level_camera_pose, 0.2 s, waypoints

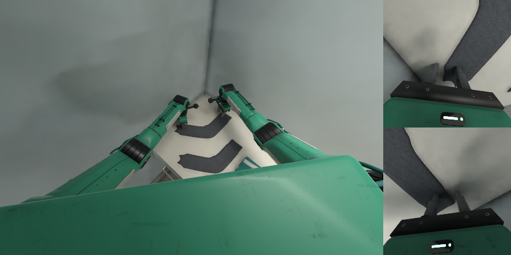R 203 789 607, 0 100 0, -34 0 94, 42. L -57 791 519, 1 100 0, 18 0 -98, 42. Base. Camera 1610, 0 85 53, 100 0 0
R551697402500600500466500594042 L486698380501600500518500402042 B500500500

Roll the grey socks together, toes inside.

R551698401
